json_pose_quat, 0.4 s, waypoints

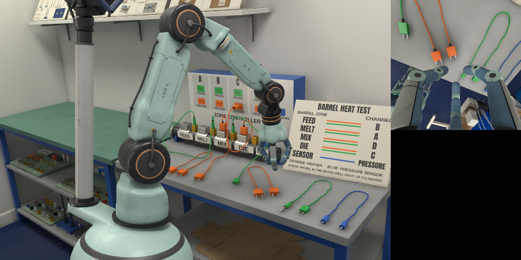R 387 -161 932, 14 0 -99, -5 -100 0, 35, tips 0 -25 147, 22 13 146, -22 13 146. Base. Camera -674 -780 1443, 70 64 -30, 66 -75 -7
{"arm": {"position": [0.387, -0.161, 0.932], "rotation": [0.000, 0.997, -0.023, 0.071], "gripper": 0.035, "thumb": [0.000, -0.025, 0.147], "index": [0.022, 0.013, 0.146], "middle": [-0.022, 0.013, 0.146]}, "base": [0.000, 0.000, 0.000]}

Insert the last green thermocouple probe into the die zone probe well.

{"arm": {"position": [0.359, -0.236, 0.847], "rotation": [0.000, 0.999, -0.028, -0.034], "index": [0.023, 0.013, 0.146]}}
